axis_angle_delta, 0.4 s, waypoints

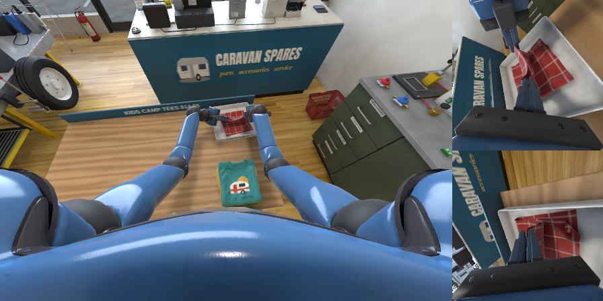R 747 -135 86, 61 12 -79, -77 -15 -62, 6. L 701 11 109, 40 -67 -62, -63 29 -72, 2. Base. Head 0 62. Camera 95 0 829, 47 0 -88, 0 -100 0

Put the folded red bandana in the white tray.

right position: -1.5 -0.4 -2.6; rotation: -0.30 0.95 0.03 1.7; gripper: 0.5
left position: -1.7 -0.7 -2.2; rotation: 0.63 -0.40 -0.66 15.7; gripper: 0.1
base: 0.0 0.0 0.0
